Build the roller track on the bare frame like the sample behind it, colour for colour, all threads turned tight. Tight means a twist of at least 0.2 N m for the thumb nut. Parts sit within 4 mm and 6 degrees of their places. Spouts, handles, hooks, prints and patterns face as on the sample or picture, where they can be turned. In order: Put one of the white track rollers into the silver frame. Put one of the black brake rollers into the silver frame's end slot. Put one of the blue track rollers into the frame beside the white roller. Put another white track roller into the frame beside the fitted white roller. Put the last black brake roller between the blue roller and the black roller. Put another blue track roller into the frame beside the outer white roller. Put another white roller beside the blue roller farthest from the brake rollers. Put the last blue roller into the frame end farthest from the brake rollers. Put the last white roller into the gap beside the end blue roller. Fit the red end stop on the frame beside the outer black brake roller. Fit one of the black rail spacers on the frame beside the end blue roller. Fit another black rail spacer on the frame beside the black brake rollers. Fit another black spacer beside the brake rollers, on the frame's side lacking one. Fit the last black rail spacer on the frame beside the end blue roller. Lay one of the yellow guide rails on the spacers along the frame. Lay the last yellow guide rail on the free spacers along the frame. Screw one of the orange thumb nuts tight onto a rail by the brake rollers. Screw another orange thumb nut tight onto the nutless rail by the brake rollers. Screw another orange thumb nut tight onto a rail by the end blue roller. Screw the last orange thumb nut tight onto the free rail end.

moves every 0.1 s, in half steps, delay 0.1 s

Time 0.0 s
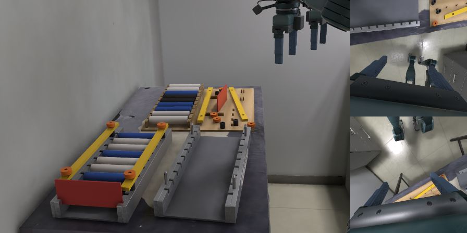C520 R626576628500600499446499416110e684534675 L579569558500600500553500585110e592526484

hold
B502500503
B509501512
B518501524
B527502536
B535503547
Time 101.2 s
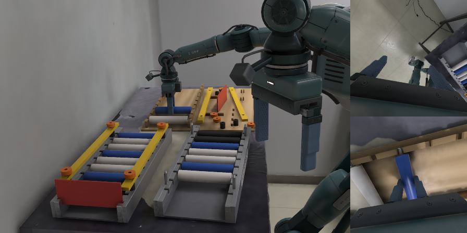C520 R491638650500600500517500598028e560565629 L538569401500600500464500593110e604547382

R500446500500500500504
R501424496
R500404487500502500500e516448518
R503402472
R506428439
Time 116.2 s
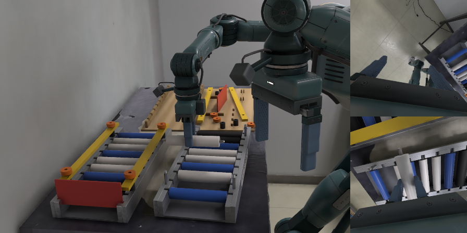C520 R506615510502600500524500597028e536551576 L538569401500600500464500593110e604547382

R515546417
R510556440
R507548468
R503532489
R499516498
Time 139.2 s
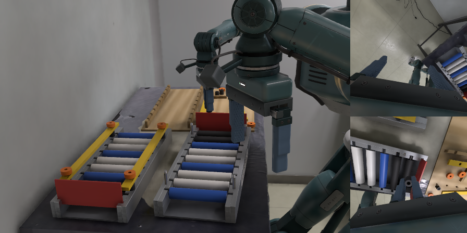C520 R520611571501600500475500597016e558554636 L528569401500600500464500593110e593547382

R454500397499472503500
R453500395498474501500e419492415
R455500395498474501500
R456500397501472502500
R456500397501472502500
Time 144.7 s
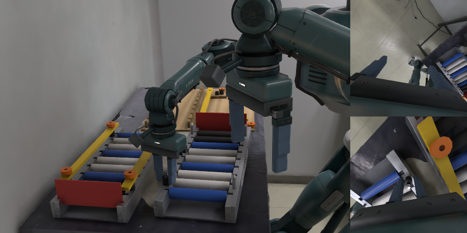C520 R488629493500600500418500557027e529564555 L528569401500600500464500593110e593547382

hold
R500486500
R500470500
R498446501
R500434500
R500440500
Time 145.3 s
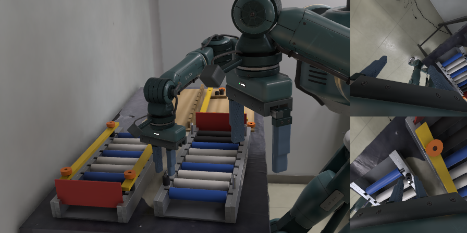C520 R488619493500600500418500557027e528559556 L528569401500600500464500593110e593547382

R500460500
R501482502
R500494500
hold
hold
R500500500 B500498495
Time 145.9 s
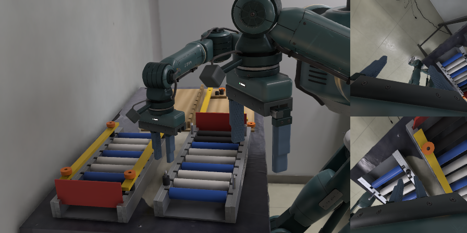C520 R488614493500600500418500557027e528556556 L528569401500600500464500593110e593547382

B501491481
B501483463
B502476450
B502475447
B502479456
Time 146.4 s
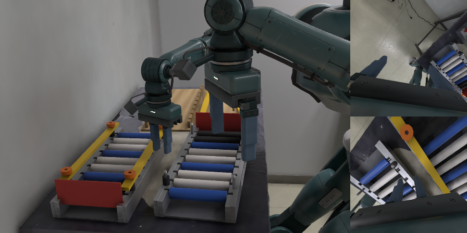C520 R485614515500600500425500566027e534556576 L515569419500600500475500597110e576547395

B501488473
hold
hold
hold
hold
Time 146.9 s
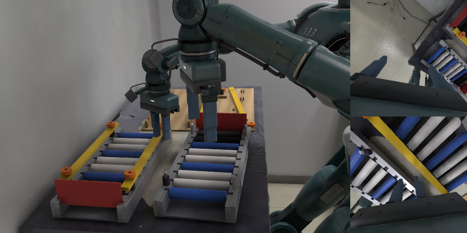C520 R485614527500600499429500570027e536556583 L508569430500600500481500598110e570547400

hold
hold
hold
R504500512500500500503
R509500525
R516502551500498500500
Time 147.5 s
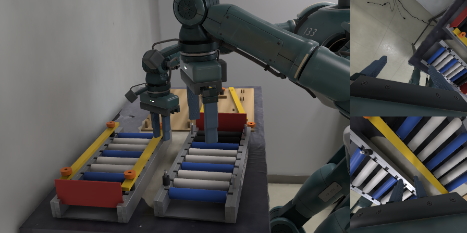C520 R486614529500600500429500570030e536556586 L508569430500600500481500598110e570547400

R525502571
R531502590
R533502600499498498500
R535504606499496498500
R535504606
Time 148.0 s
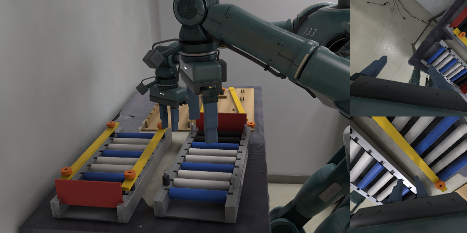C520 R493614550500600499428500569030e541556612 L508569431500600500481500598110e570547400

R536504605502498499500
R536502605502496499500
R536502605
R536502605501498497500
R535502604501498497500
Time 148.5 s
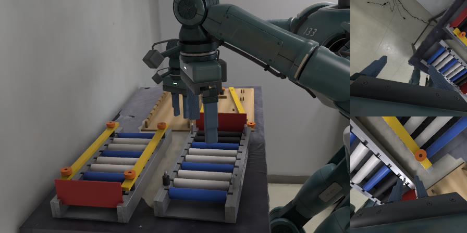C520 R502615578499600500426500567030e554556636 L508569431500600500481500598110e570547400

R535502604499496498500
R536502605
R535502606502498499500
R534502605502498499500
R534502605500496500500
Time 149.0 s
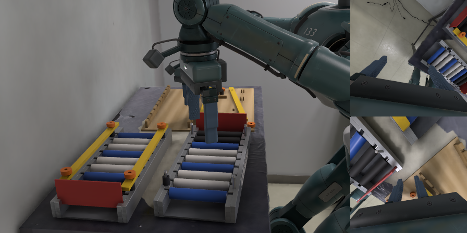C520 R511615606500600500424500565030e573556652 L508569431500600500481500598110e570547400

R536502605500496500500
R536502605e571494535
R535502604502498499500e569494527
R534502605e564496522
R535504606500496500500
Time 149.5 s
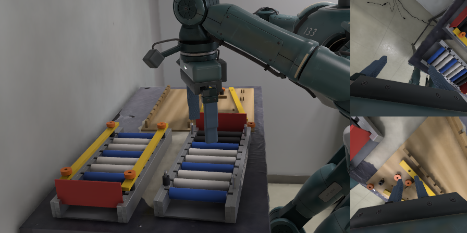C520 R521616633500600500422500563030e592556661 L508569431500600500481500598110e570547400

R535502606
R535502604
R535502604502498499500
R534502605502496499500
R535502606
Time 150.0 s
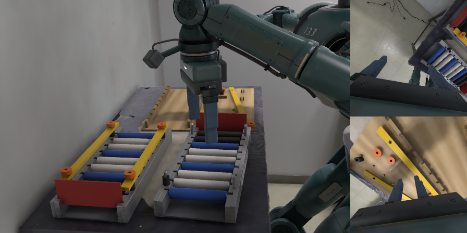C520 R530617661500600500421500561030e606556663 L508569431500600500481500598110e570547400

R536502605500496500500
R536504605
R534508605502498499500
R534512605502498499500
R534520602502496499500
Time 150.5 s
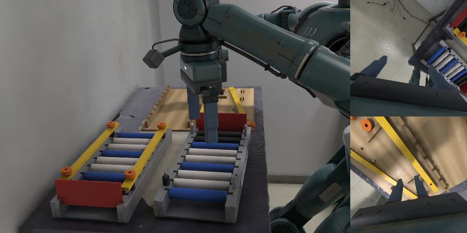C520 R539618688500600500419500559030e609557664 L508569431500600500481500598110e570547400

R533530598
R528542581500498500500
R519550560500498500500
R511546533502498499500
R504532512
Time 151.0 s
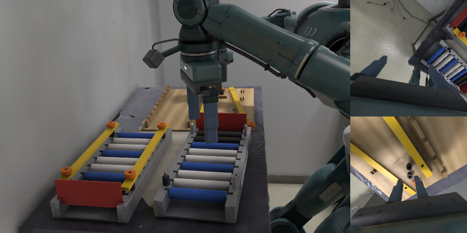C520 R546628709500600499418501557030e603560663 L508569431500600500481500598110e570547400

R501516502
R498506501
R498502501
hold
hold
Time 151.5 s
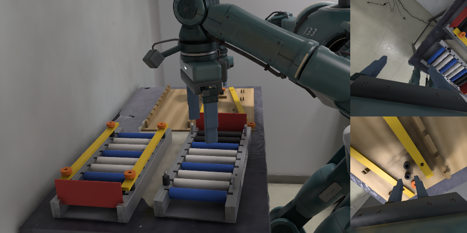C520 R546631710500600500418500557030e602561663 L508569431500600500481500598110e570547400

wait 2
R502508499e498492501
R501518497e497496499
R501528497
R503538496
R502534499
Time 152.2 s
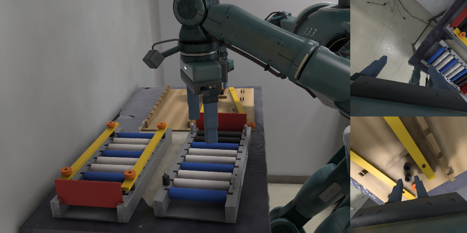C520 R547637710500600500418500557030e602561663 L508569431500600500481500598110e570547400

R502524499
hold
R500504500
hold
hold
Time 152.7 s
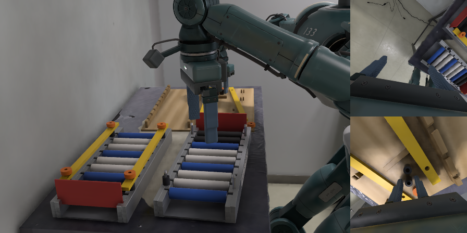C520 R547640709500600500418500557030e601563662 L508569431500600500481500598110e570547400

R500500500500500500482
hold
hold
hold
R500498500
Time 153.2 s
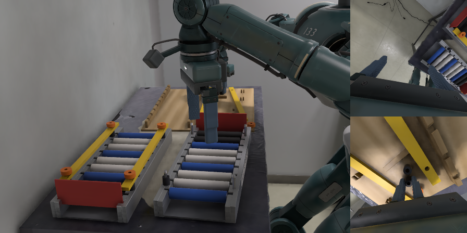C520 R547640709500600500418500557018e601563662 L508569431500600500481500598110e570547400

R500488500500500500493
R500472500500500500504
R500448496
R500426484
R501414463
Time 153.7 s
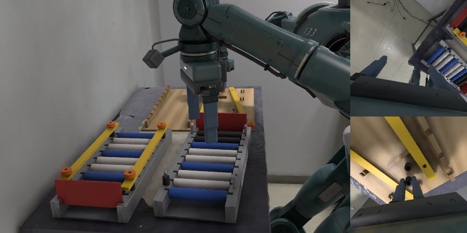C520 R547630708500600500418500557017e605559663 L508569431500600500481500598110e570547400

R503416442498500501500
R502430419
R503448405
R502466394
R502480390
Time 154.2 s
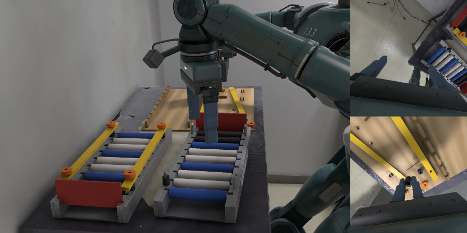C520 R547613687499600500418499557017e619556664 L508569431500600500481500598110e570547400

R502490385
R504496384
R504500384
R504502384
R502502385
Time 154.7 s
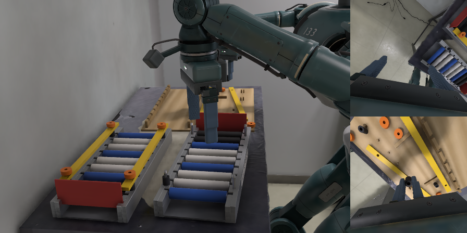C520 R548611658500600501418499557017e623556663 L508569431500600500481500598110e570547400

R502502385
R502502385
R505502386
R503500387
R503500387e441494500 Le501500502
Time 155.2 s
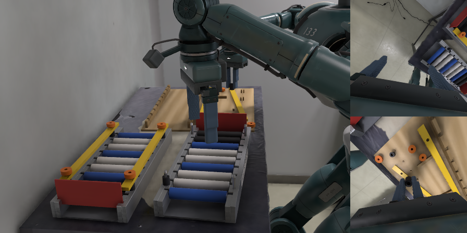C520 R549612628500600500418500557017e615556664 L508569431500600500481500598110e570547400

R503500387
R504498389
R505500386
R503500387
R503500387
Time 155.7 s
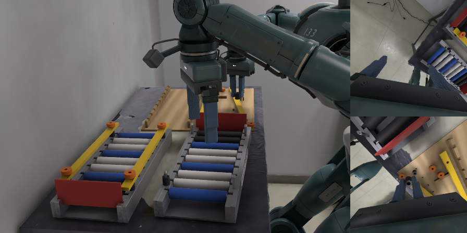C520 R550612599500600500418500557017e592555661 L508569431500600500481500598110e570547400

R503502387
R504504389e384496440
R502506390e388496431
R502510399e401502426
R503514412e418510428
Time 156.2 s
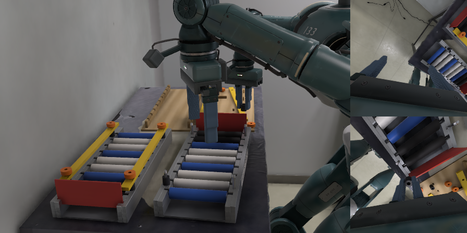C520 R551613570500600500418500557017e562555644 L508569430500600500481500598110e570547400

R502518444e453514455
R500518475e480508479
R501514493e494504494
Re499506498
R500502500
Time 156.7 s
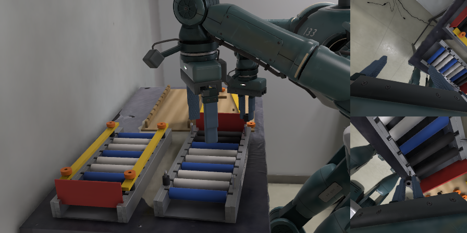C520 R551616562500600500418501557017e555557637 L508569431500600500481500598110e570547400

hold
hold
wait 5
R498504501
R496508502
R496510502
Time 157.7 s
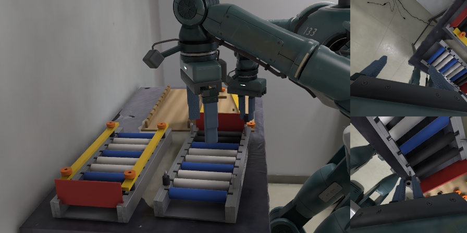C520 R551617562500600500418500557017e555558637 L508569431500600500481500598110e570547400

R496508502
R496508502
R496508502
R498510501
R500510500
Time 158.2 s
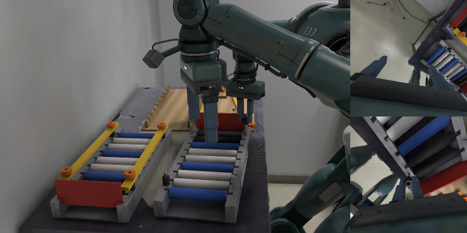C520 R550619563500600500418501557017e556559638 L508569431500600500481500598110e570547400

R500512500
R500512500
R500512500
R500510500
R502510499
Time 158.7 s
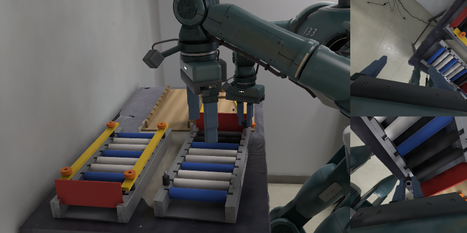C520 R550622563500600500418500557017e556561637 L508569431500600500481500598110e570547400

R502512499
R500512500
R500512500
R500510500
R500510500
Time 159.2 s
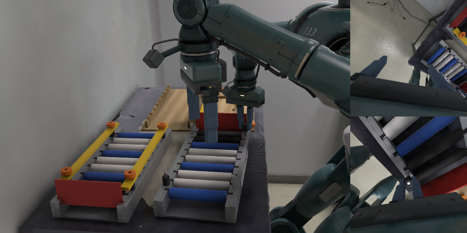C520 R550626563500600500418501557017e556563637 L508569431500600500481500598110e570547400

R500510500
R500512500
R500512500
R500512500
R500512500
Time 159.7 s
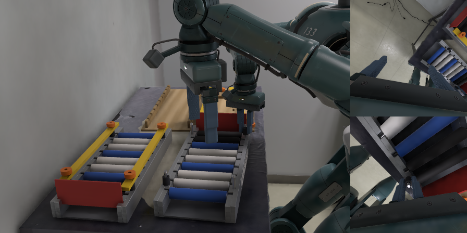C520 R550628563500600500418501557017e556565637 L508569431500600500481500598110e570547400

R500508500
R500504500
R500502500500500500510
hold
hold
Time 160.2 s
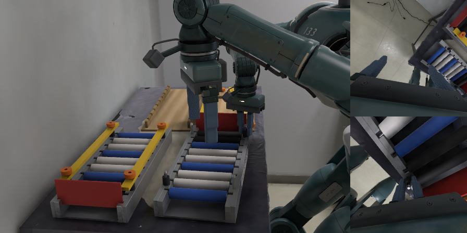C520 R550630563500600500418500557024e556565637 L508569431500600500481500598110e570547400

hold
hold
hold
R500488500
R498474501
R499452507e503466505
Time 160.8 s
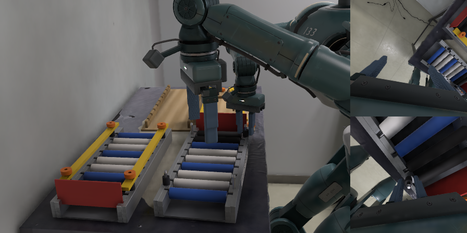C520 R550627563500600500418500557027e556564637 L508569431500600500481500598110e570547400

R499436519500498500503
R495438550500496500500
R494454582500494500500
R494472603500494500500
R494482608500492500500
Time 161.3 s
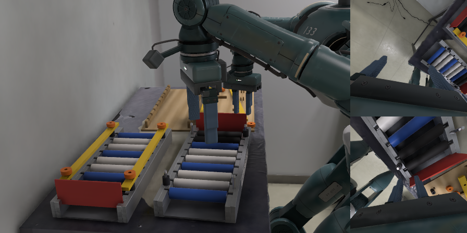C520 R549614578500600499416500554030e570555650 L508569431500600500481500598110e570546400

R493492609500492500500
R493496609502492499500
R494500610502492499500
R493500609500492500500
R494500610500492500500
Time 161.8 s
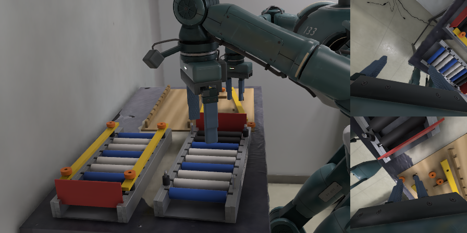C520 R547613607500600499412500548030e598555662 L508569431500600500481500598110e570546400

R493500609502492499500
R493500609503492501500
R493502609501492502500
R494502610500492500500
R492500611502492499500
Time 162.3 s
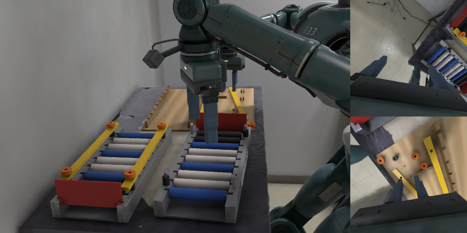C520 R545613636500600499409500542030e615556664 L508569431500600500481500598110e570546400

R491500609502492499500
R493500609502492499500
R494500610501490502500
R494500610501490502500
R494504610502492499500
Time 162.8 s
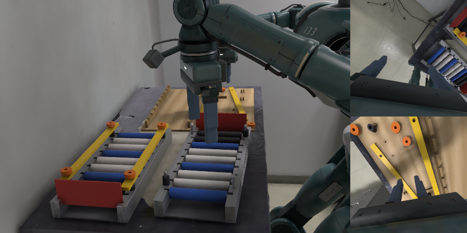C520 R543613665500600499406500535030e619556664 L508569431500600500481500598110e570546400

R493506609502492499500
R492512607501492502500
R492518607501492502500
R491532602502492499500e454502500 Le501500502
R491546593502492499500e446504497
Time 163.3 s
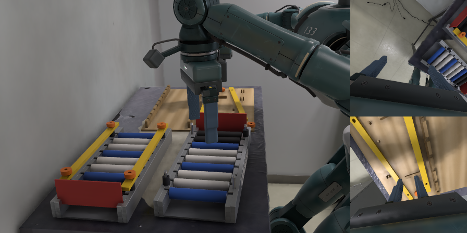C520 R542617692500600499404500528030e611557664 L508569431500600500481500598110e570546400

R493558572
R496566548503496501500
R496554522
R498534508
R498516501
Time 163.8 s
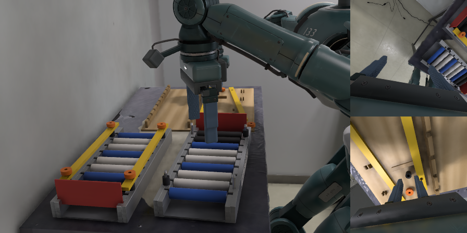C520 R541631704500600500403500525030e602560663 L508569431500600500481500598110e570546400

R500508500
hold
R499500498
hold
hold
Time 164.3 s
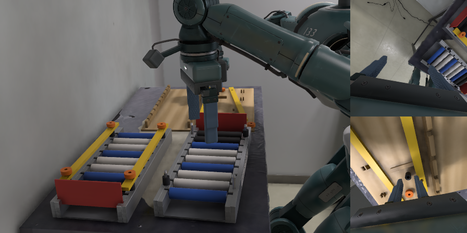C520 R541632704500600500403500525030e602560663 L508569430500600500481500598110e570546400

R500500500
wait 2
R500508500
R502516499
R502528499
R502534499
R500532500
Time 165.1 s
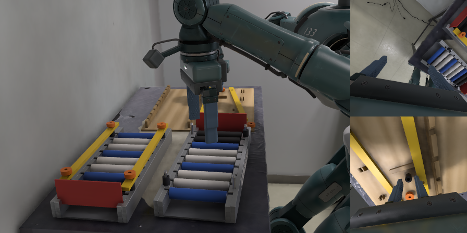C520 R541637704500600500403500526030e601561663 L508569430500600500481500598110e570546400

R499524498
hold
hold
R504522498497500495482
hold
